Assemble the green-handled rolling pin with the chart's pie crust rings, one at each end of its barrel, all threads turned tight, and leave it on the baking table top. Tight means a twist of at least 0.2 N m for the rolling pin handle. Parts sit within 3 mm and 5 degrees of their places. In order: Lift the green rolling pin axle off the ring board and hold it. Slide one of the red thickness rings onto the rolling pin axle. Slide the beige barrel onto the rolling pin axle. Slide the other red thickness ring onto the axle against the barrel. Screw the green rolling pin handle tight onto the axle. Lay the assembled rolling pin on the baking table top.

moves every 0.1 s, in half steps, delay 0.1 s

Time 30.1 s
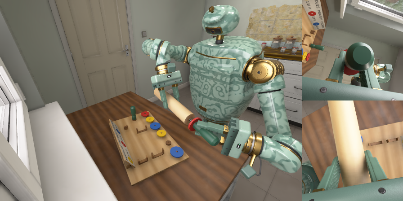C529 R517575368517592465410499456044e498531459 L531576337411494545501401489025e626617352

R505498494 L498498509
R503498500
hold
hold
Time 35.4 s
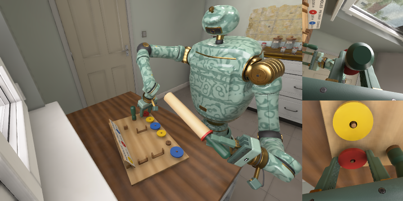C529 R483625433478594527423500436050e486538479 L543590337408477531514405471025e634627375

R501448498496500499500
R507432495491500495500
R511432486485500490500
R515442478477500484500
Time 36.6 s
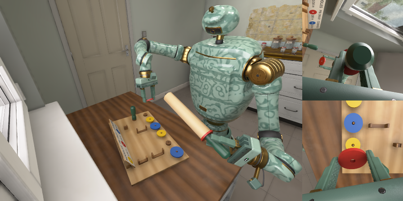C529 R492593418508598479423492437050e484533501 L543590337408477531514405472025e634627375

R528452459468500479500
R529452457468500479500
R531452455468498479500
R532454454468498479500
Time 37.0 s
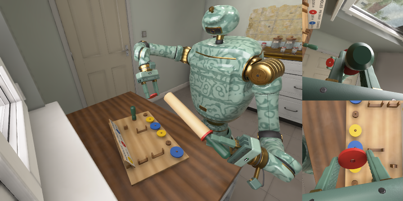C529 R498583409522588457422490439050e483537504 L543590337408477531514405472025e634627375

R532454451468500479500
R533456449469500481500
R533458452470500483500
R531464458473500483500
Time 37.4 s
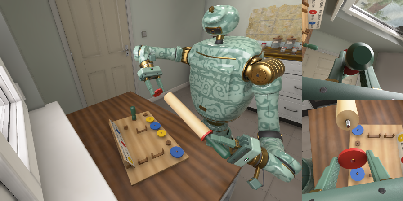C529 R505574398533572440420487441050e482544503 L543590337408477531514405472025e634627375

R521474471482498488500
R511486483488500493500
R506492492
R505496497
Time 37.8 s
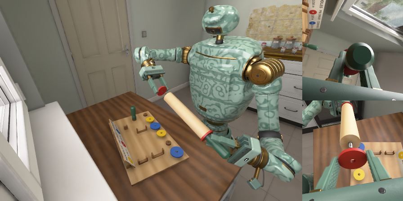C529 R508570392538561431419486443050e482548501 L543590337408477531514405471025e634627375

hold
R502498501500498500500
hold
hold
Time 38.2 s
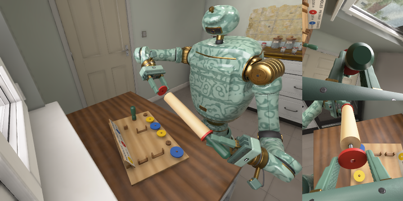C529 R509569392539561431420486442050e482549501 L543590337408477531514405471025e634627375

R509502492e501494493
R517506483e501494483
R516506480
R511506483
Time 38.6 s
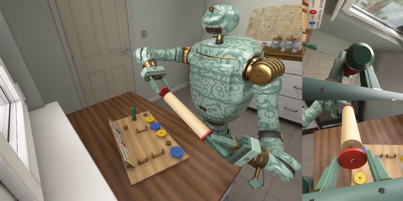C529 R511570390539561431420486442050e482548499 L543590337408477531514405472025e634627375

R511506486
R511506486
R513504484
R513504484
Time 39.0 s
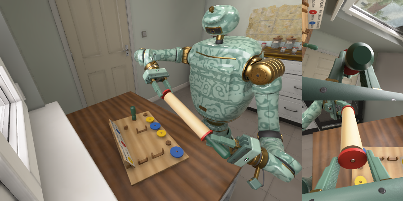C529 R513571386539561431420486442050e482548495 L543590337408477531514405472025e634627375

hold
R504500498
hold
hold
R502498501500500500516
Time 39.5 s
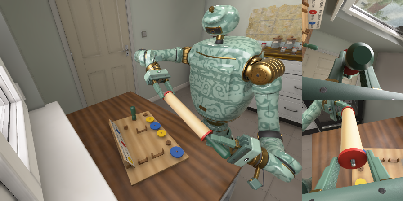C529 R514572384539561431420486442050e482548493 L543590337408477531514405472025e634627375

hold
hold
hold
R498498506
R492494514
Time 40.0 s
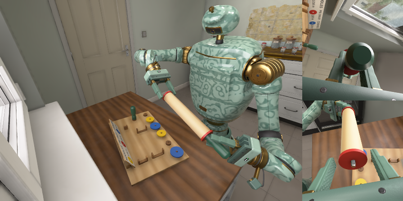C529 R514572384539561431420486442066e482548493 L543590337408477531514405472025e634627375

R482490529500500500484
R470484547502500501500
R459492554508500506500
R454510548517498511500
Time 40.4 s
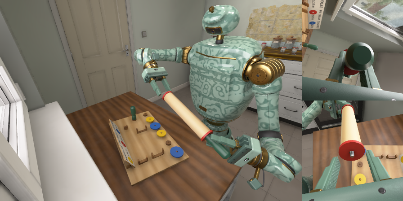C529 R510570390539562432420486442050e482548499 L543590337408477531514405472025e634627375

R452526541524498514500
R447532537527498517500
R446534539531498519500
R447536540531496519500
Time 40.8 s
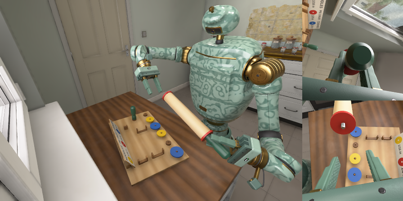C529 R499574399533575442422487439050e482543503 L543590337408477531514405472025e634627375

R446536539531496519500
R446536539531498519500
R446534539531498519500
R447534540531498519500
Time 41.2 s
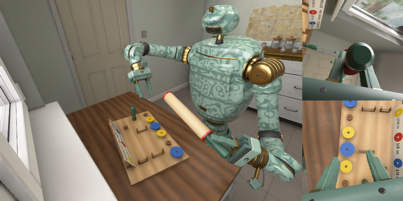C529 R488582408523589461425491435050e483538501 L543590337408477531514405472025e634627375

R446534539531498519500
R446534539532498521500
R449532538531498519500
R454528535527498517500
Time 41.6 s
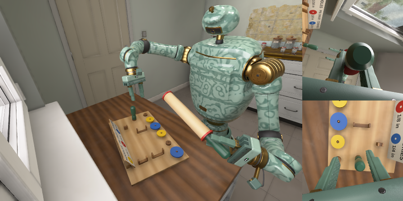C529 R476590416510598483427496432050e484533496 L543590337408477531514405472025e634627375

R463520527520498513500
R476512517512498510500
R490506510506498505500
R496504505503500503500
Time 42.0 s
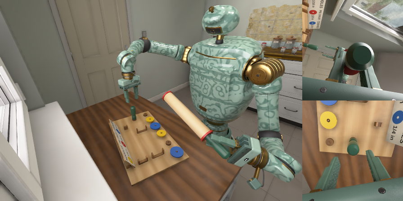C529 R468594422501600498428499431050e485531492 L543590337408477531514405472025e634627375

hold
hold
hold
R502508501
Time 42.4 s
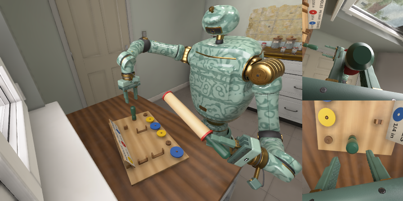C529 R467595422500600500428500431050e486531492 L543590337408477531514405472025e634627375

R500522503
R500542503
R502556501
R502562501
